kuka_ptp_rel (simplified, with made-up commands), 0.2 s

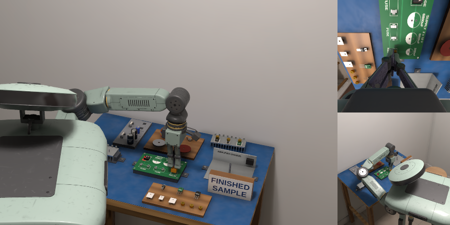R joints 9 115 76 97 63 99 2, 441 -423 61, 0 0 -100, 92 -40 0, 0. Torso joints 456. Base. Camera -1176 -224 1157, 87 -9 -48, -8 -100 4

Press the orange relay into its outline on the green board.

PTP_REL {A1 -0.04, A2 -0.13, A3 0.13, A4 0.19, A5 0.13, A6 -0.17, A7 -0.06}
GRIP(0.4)
